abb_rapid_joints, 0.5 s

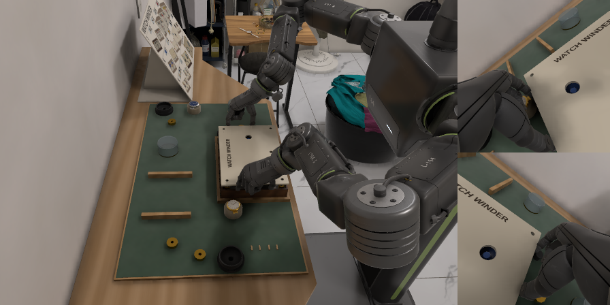R joints 93 58 -112 133 37 -65 96, 449 -162 886, 1 13 -99, 100 -4 1, 34, tips 8 7 104, 11 72 105, 5 36 61, -8 34 54, -17 33 49. L joints 94 43 -114 133 37 -71 107, 435 86 885, 1 -13 -99, -100 1 -1, 48, tips 13 3 104, 13 -79 106, 5 -37 62, -8 -34 55, -17 -33 50. Torso joints 686. Base. Camera 552 685 1539, -6 -74 -67, -100 6 3
T_ROB_R: MoveAbsJ [92.5,58.3,-112.2,133.4,37.3,-65.3,95.6], vmax, fine, tool0;
T_ROB_R: g_MoveTo 34.4;
T_ROB_R: Set_thumb [8.2,7.1,104.5];
T_ROB_R: Set_index [11.1,71.9,104.8];
T_ROB_R: Set_middle [5.4,36.4,60.8];
T_ROB_R: Set_ring [-8.2,34.2,54.0];
T_ROB_R: Set_little [-17.5,32.9,48.6];
T_ROB_L: MoveAbsJ [94.4,42.8,-114.3,133.2,36.9,-70.9,106.8], vmax, fine, tool0;
T_ROB_L: g_MoveTo 48.4;
T_ROB_L: Set_thumb [12.9,3.0,103.6];
T_ROB_L: Set_index [12.9,-79.3,106.3];
T_ROB_L: Set_middle [5.4,-36.6,61.9];
T_ROB_L: Set_ring [-8.0,-33.8,55.1];
T_ROB_L: Set_little [-17.4,-33.0,50.3];
Set_torso [686.3];
Set_base [0.0,0.0,0.0];

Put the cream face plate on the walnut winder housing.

T_ROB_R: MoveAbsJ [91.4,57.9,-112.4,133.0,35.9,-65.0,96.3], vmax, fine, tool0;
T_ROB_R: g_MoveTo 35.1;
T_ROB_R: Set_thumb [12.7,6.2,104.8];
T_ROB_R: Set_index [12.2,71.6,105.2];
T_ROB_R: Set_middle [5.4,36.4,60.9];
T_ROB_R: Set_ring [-8.3,34.3,53.2];
T_ROB_R: Set_little [-17.6,32.9,48.3];
T_ROB_L: MoveAbsJ [93.3,42.5,-114.6,132.6,35.6,-70.5,107.0], vmax, fine, tool0;
T_ROB_L: g_MoveTo 48.7;
T_ROB_L: Set_thumb [15.9,3.2,103.7];
T_ROB_L: Set_index [15.0,-79.7,106.4];
T_ROB_L: Set_middle [5.5,-36.7,61.6];
T_ROB_L: Set_little [-17.3,-33.0,50.5];
Set_base [-0.1,-0.1,0.0];
